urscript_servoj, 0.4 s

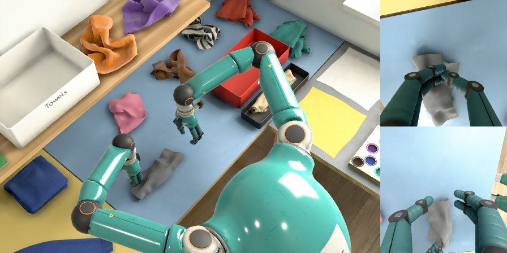R joints 120 66 -85 113 -80 81 73, 465 -138 93, -3 0 -100, -100 0 3, 40, tips 0 -29 146, 12 28 147, -12 28 147. L joints 116 56 -88 100 -84 78 57, 514 110 38, -3 0 -100, 98 -20 -3, 0, tips 0 3 143, 12 -4 145, -12 -4 145. Torso joints 356. Base. Camera -251 590 1614, 40 -41 -82, -75 -65 -4
servoj([2.1027, 1.1502, -1.4878, 1.9808, -1.3954, 1.4224, 1.2726]) # right
rq_move(175) # right
set_thumb([0.000, -0.029, 0.146]) # right
set_index([0.012, 0.028, 0.147]) # right
set_middle([-0.012, 0.028, 0.147]) # right
servoj([2.0271, 0.9758, -1.5336, 1.7372, -1.4694, 1.3550, 0.9918]) # left
rq_move(255) # left
set_thumb([0.000, 0.003, 0.143]) # left
set_index([0.012, -0.004, 0.145]) # left
set_middle([-0.012, -0.004, 0.145]) # left
set_torso([0.356])
set_base([0.000, 0.000, 0.0000])

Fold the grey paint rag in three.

rq_move(174) # right
servoj([2.0317, 0.9750, -1.5322, 1.7366, -1.4649, 1.3628, 0.9963]) # left
set_thumb([0.000, 0.006, 0.145]) # left
set_index([0.012, -0.006, 0.146]) # left
set_middle([-0.012, -0.005, 0.146]) # left
set_base([0.000, 0.000, -0.0004])
